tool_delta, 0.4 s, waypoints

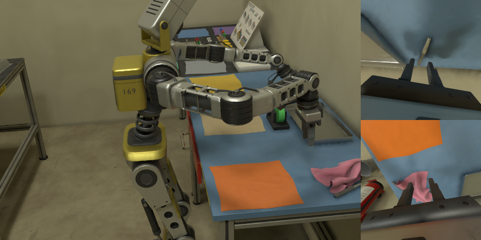R 388 692 1215, 10 99 1, -8 0 100, 40. L 531 794 1825, 59 79 -19, 31 0 95, 33. Base. Camera 1713, -3 44 90, 100 6 0

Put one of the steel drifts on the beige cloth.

R500500500 L506500515 B500500500
